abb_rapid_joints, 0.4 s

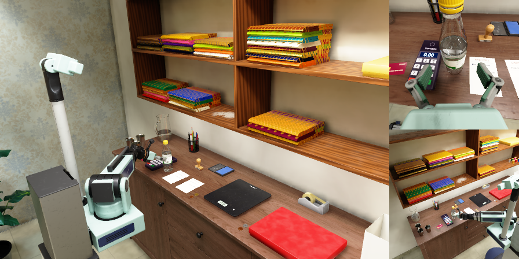R joints -49 83 18 18 -54 -46 67, 571 395 115, 86 11 -50, 13 -99 1, 94. Torso joints 655. Base. Camera -395 -1287 1028, 56 75 -35, 79 -61 -6
MoveAbsJ [-48.8,83.4,18.2,18.2,-53.9,-45.6,67.4], vmax, fine, tool0;
g_MoveTo 94.3;
Set_torso [654.8];
Set_base [0.0,0.0,0.0];

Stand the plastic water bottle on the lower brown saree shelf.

MoveAbsJ [-44.8,83.3,39.6,39.6,-52.0,-42.4,64.1], vmax, fine, tool0;
g_MoveTo 86.4;
Set_base [0.0,-0.2,0.0];
